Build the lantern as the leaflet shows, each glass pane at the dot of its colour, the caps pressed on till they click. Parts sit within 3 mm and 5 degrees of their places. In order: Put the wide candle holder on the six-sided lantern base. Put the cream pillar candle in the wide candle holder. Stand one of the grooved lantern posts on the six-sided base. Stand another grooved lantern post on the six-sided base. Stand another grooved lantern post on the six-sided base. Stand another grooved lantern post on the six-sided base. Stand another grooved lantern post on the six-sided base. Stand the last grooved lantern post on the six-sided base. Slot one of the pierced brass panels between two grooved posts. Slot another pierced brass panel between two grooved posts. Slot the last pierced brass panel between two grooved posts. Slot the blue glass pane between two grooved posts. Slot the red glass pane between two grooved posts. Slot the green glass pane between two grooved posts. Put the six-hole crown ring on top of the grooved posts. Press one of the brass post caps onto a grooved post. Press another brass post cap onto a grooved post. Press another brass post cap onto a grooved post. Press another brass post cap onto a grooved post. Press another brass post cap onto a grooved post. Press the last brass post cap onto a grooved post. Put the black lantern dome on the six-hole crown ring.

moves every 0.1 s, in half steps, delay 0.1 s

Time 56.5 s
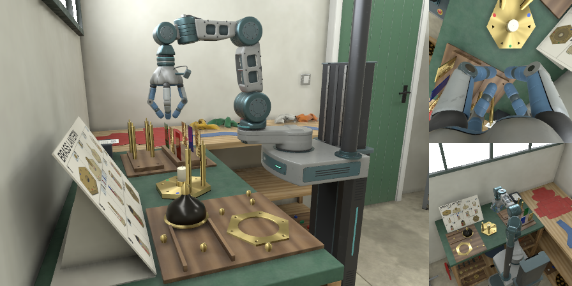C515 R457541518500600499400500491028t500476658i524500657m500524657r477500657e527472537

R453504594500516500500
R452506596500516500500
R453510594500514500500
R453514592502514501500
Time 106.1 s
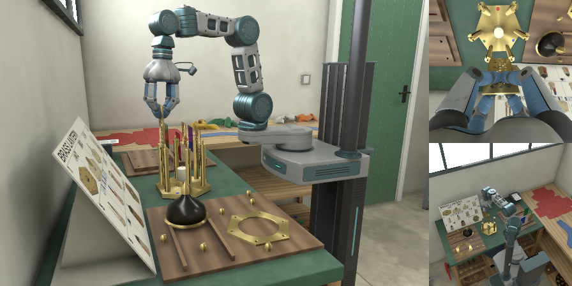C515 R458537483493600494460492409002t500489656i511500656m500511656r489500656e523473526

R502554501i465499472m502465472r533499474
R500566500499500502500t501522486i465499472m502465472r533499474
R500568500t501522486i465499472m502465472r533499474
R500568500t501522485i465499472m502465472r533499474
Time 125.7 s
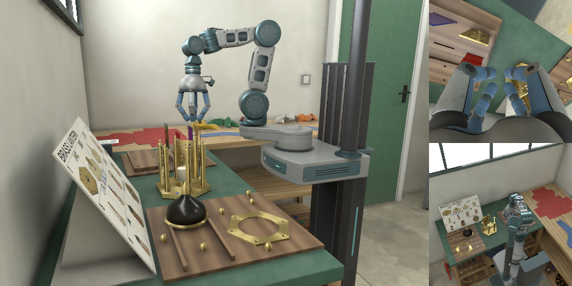C515 R480548540499599487493486401026t500477657i523500657m500522657r478500657e550472555

R507524564494534492500
R509526567494534492500
R507526553496526494500
R505522535499518497500
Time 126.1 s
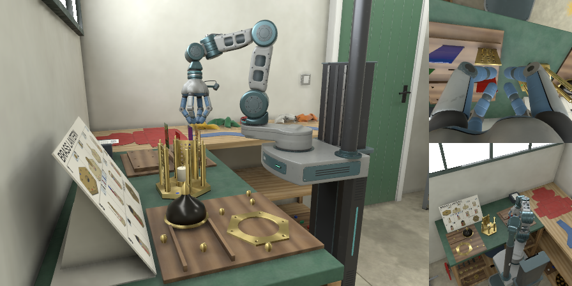C515 R482554555501598481465483408026t500477657i523500657m500522657r478500657e548472559

R503514516
R501506504500502500500
hold
hold
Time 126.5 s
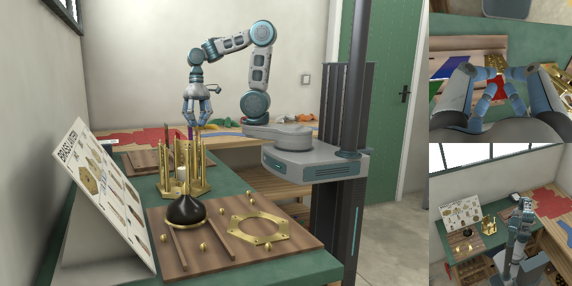C515 R482557558501598481460483410026t500477657i523500657m500522657r478500657e548472560

R500500500
R502512501
R502528501502502501500
R501546498
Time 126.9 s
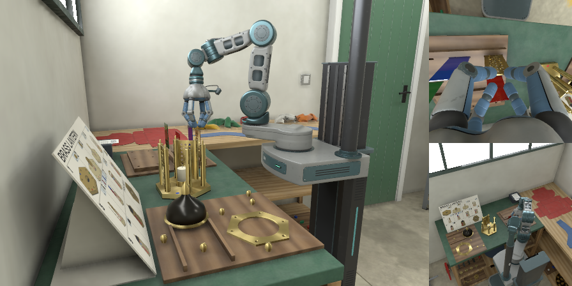C515 R482558559501598481460483410026t500477657i523500657m500522657r478500657e548471560

R501558498t500504500i496500500m500495500r504500500
R500550500
R502534501500500500500i496500500m500495500r504500500
R503516499t500504500i496500500m500495500r504500500
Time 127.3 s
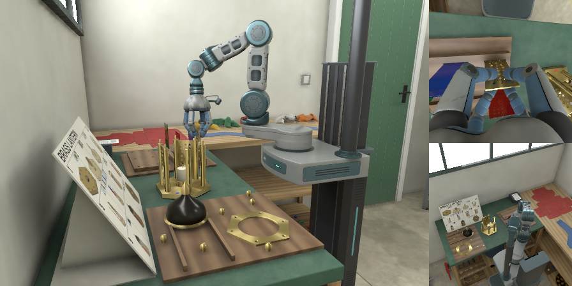C515 R482570559501598481459483410018t500481657i519500657m500518657r481500657e543471561

R500506500i496500500m500495500r504500500
Rt500504500i496500500m500495500r504500500
Rt500504500i496500500m500495500r504500500
R500500500t500504500i495500500m500497500r504500500
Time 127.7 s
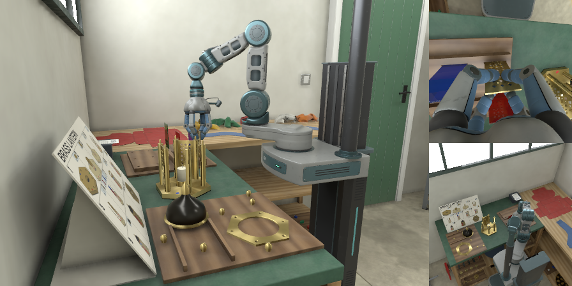C515 R482570559501598481459483410009t500486658i514500658m500513658r486500657e543471561

Rt500499500i501500500m500500499r504500500
R500498500t500505497i492500496m500490495r508500496
R500488500t500515491i477500485m500475484r522500486
R500476500t500524485i465500474m500464473r533500475
R500460500500502500500t500524484i464500472m500462470r535500472
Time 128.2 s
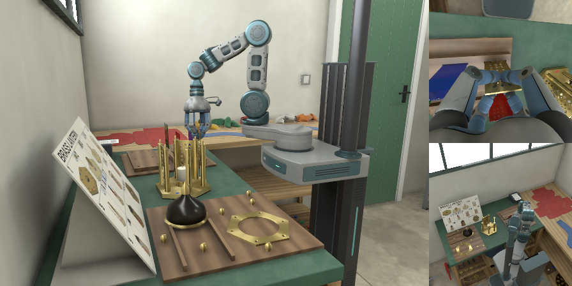C515 R482569559501598481459483410004t500488656i512500656m500511657r489500656e544471561

R499448497500504500500
R498436489503510499500
R497432478503518497500
R493436459503520497500
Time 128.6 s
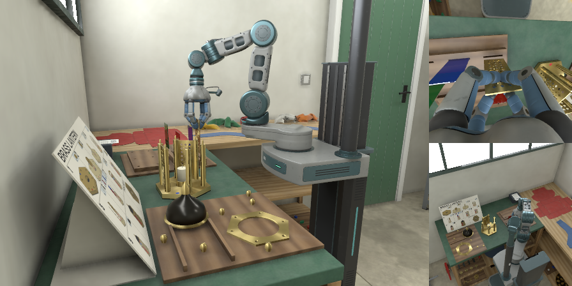C515 R482557557500598483454484412003t500489655i511500656m500510657r489500656e548472559

R488444443503522497500
R486450425505528498500
R485454414505532498500
R487456415505534498500
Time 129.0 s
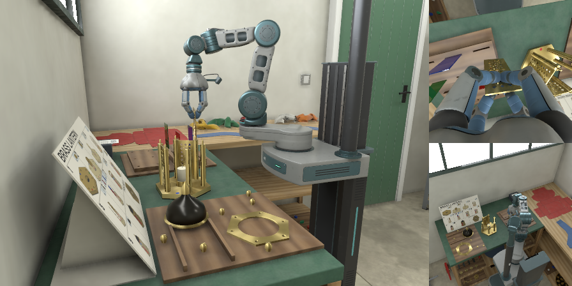C515 R479544542498599487436489424003t500489655i511500656m500510657r489500656e550472551

R487458421504536499500
R489460427502536501500
R491462429502536501500
R492464432502536501500
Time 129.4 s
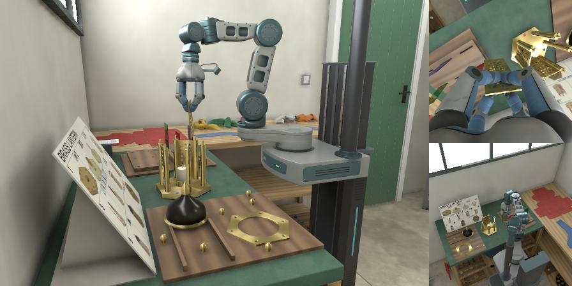C515 R477535526495599491418491443003t500489655i511500656m500510657r489500656e549473546

R493466428499536502500
R496468425499536504500
R500470420499536504500
R508472410499536504500
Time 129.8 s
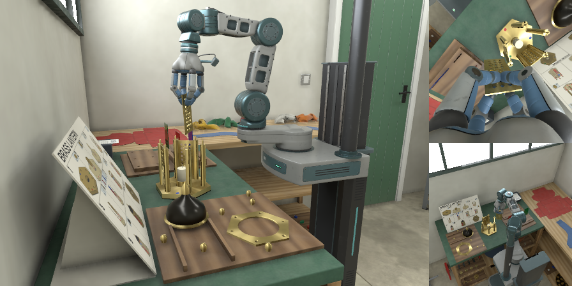C515 R476529512491599492407489464003t500489655i511500656m500510657r489500656e547472541

R517478402496534505500
R530488400496528505500
R537496405496520505500
R534504419497510503500
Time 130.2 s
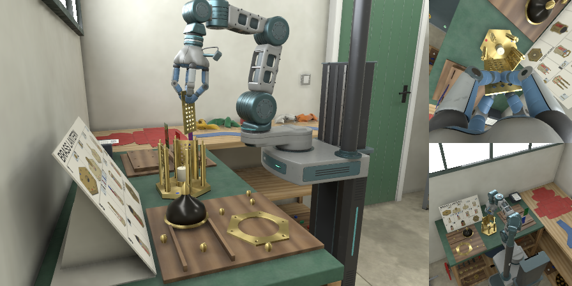C515 R481526489487599492402486488002t500489655i511500656m500510657r489500656e552473529

R527510440497502503500
R516512467t500522486r534500472
R507512486500498500500
R501508496
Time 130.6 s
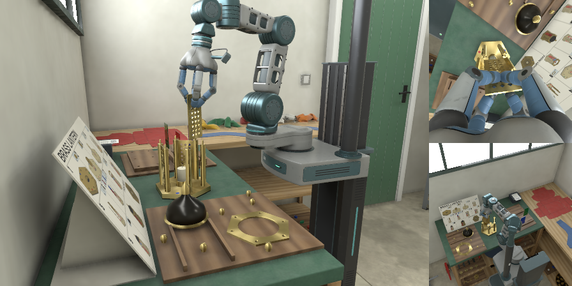C515 R485528480485599491402484489003t500489655i511500656m500510657r489500656e554473526

R500502500500498500500
hold
hold
R497506501495500502500e498502518
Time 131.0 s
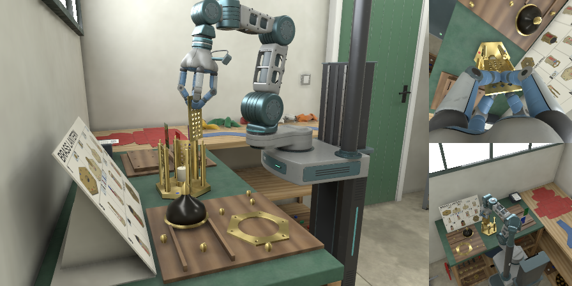C515 R485528480485599491402484488003t500489655i511500656m500510657r489500656e554473526

R499512502492500504500e503504527
R501518504e504504518
R502520501e503502510
R501514498
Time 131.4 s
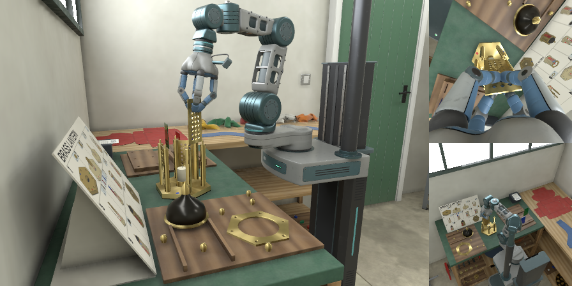C515 R485532480484598488402482488003t500489655i511500656m500510657r489500656e554474529

hold
hold
hold
hold
R500500500499502502500
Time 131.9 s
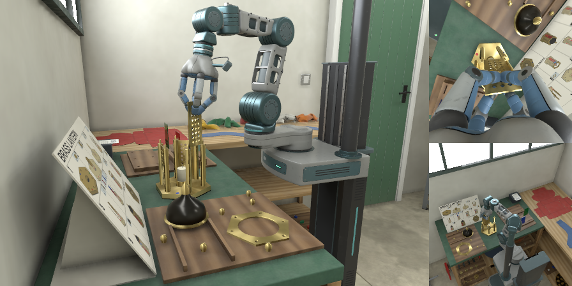C515 R485533480484598488402482488003t500489655i511500656m500510657r489500656e554474529

R500504500
R500506500
R497508501
R499510502
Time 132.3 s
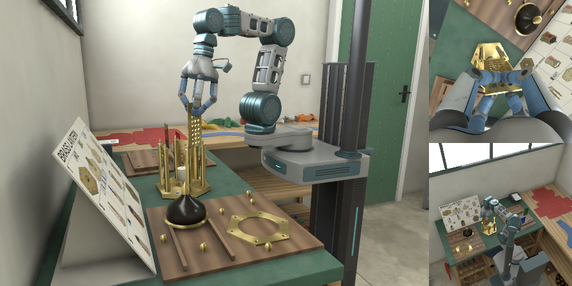C515 R485534480483598488402482489003t500489655i511500656m500510657r489500656e555474529

R502508501
R500504500
R500500500
hold
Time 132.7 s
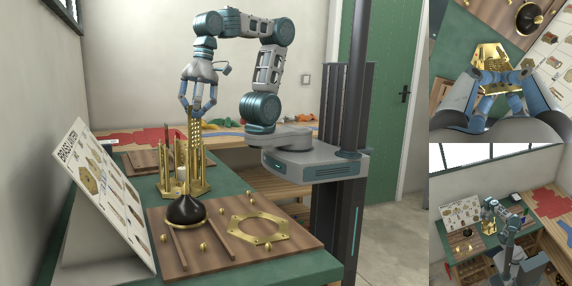C515 R485536480483598488402482489003t500489655i511500656m500510657r489500656e555474529

hold
R500510500
R500526500
R500546500
R500558500
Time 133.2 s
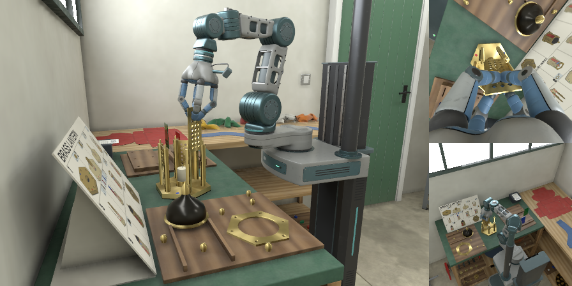C515 R485539480483598488402482489003t500489655i511500656m500510657r490500656e554474529

R500566500
R502568501
R502568501t500521487i465501473
R502566501i465501473
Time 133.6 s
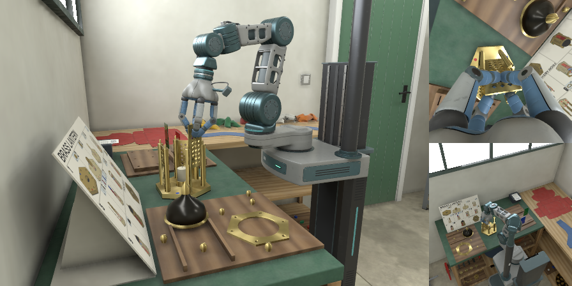C515 R485554480483598488402482489003t500489655i511500656m500510657r490500656e552473528

R500558500i465501473
R500546500i465501473
R501532503i465501473r535501471
R501520503
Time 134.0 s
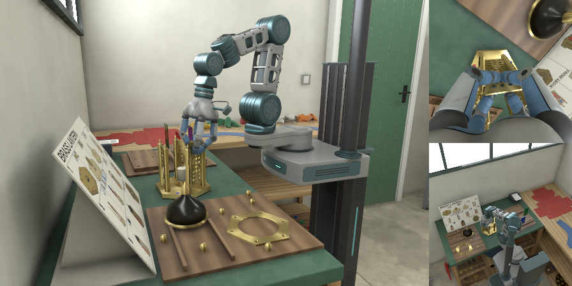C515 R485566480483598488402482489003t500489655i511500656m500510657r490500656e549472526

R500516500
R498512499
R500508500
hold
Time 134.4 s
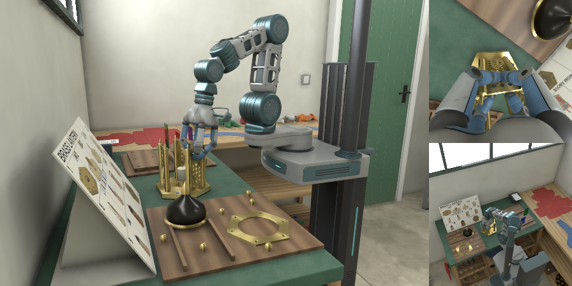C515 R484569480483598488402482489003t500489655i511500656m500510657r490500656e548472525

hold
R500500500
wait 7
Rt500519488i467500474m500465473r533500473
Rt500509495i483500490m500482489r517500489
Rt500499500i501500500m500501500r499500500
Rt500497500i503500500m500503500r497500500
Rt500496500i504500500m500505500r495500500
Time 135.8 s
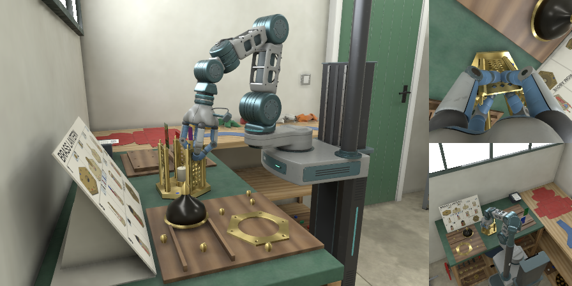C515 R485569480483598488402482489005t500488656i512500656m500511657r488500656e548472525

Rt500496500i504500500
hold
Rt500499500m500502500r498500500
Rt500498500i502500500m500504500r497500500
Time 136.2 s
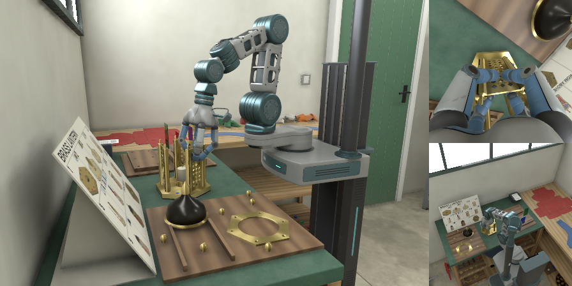C515 R485569480483598488402482489014t500483656i517500656m500516657r484500656e548472525

R500492500t500498501i502500501r497500501
R500482500t500497501i503500501r497500501
R502464501
R500446500t500497501i503500501m500503501r497500501
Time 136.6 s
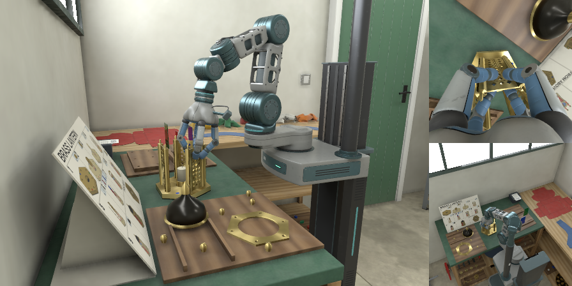C515 R485566480483598488402482489020t500480657i519500657m500519657r481500657e549472525

R500434506502496501500i503500500
R497430514504492501500
R495432532506486502500t500499500
R494436555508482503500m500501500r499500500
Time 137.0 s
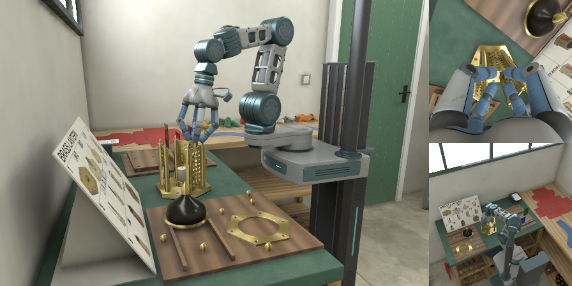C515 R484552482482598489403481485025t500478657i522500657m500522658r479500658e553473529

R490448579508478501500
R488460595510476501500
R487478605512472502500
R488498608514468503500
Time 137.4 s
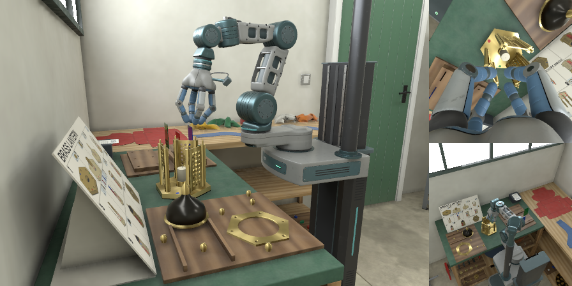C515 R482542499482598492407480468026t500478657i523500657m500522658r478500658e558476536

R488514608514466503500
R487524605516466503500
R487526605516466501500
R487524605515466501500
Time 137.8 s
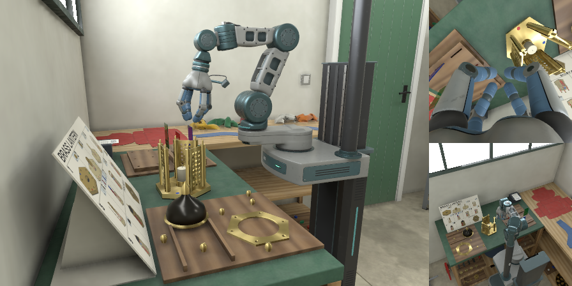C515 R480546525481598497420483442026t500478657i523500657m500523658r478500658e562477542

R486522607515466501500
R487520610515466499500
R488516608515466499500
R486516607515468499500
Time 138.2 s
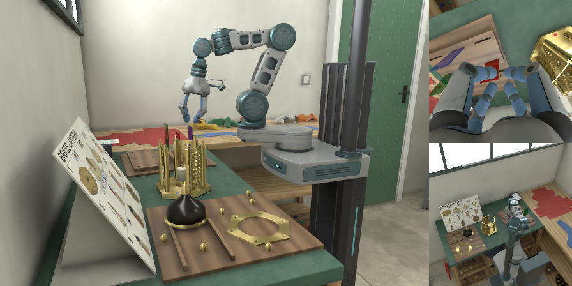C515 R477549545482598502436489424026t500478657i523500657m500523658r478500658e561476545

R485516609513472498500
R485516609511476498500
R487518605511480498500
R488518595509484499500
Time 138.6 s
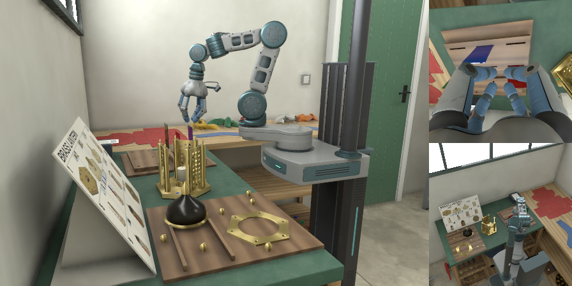C515 R474553571483598507454498411026t500478657i523500657m500523658r478500658e554473551

R492518573507488498500
R494516549504494499500
R496512524
R499504508502500501500
